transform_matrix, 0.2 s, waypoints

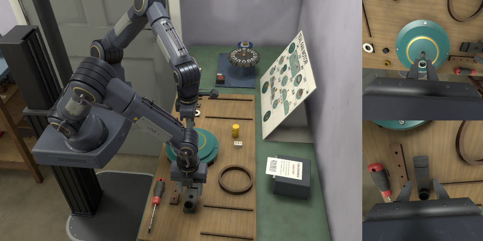R 477 -322 53, 0 0 -100, 100 0 0, 52. L 453 -108 144, 0 0 -100, -1 -100 0, 19. Base. Camera 605 -986 958, -15 74 -66, 99 15 -6
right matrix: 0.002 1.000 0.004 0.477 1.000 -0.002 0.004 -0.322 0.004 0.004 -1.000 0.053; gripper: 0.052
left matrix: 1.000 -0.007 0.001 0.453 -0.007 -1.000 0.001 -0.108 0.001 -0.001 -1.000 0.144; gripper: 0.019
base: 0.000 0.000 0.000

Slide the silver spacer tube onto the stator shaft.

right matrix: 0.002 1.000 0.003 0.477 1.000 -0.002 0.003 -0.322 0.003 0.003 -1.000 0.053
left matrix: 1.000 -0.008 -0.001 0.454 -0.008 -1.000 0.000 -0.107 -0.001 0.000 -1.000 0.139; gripper: 0.000
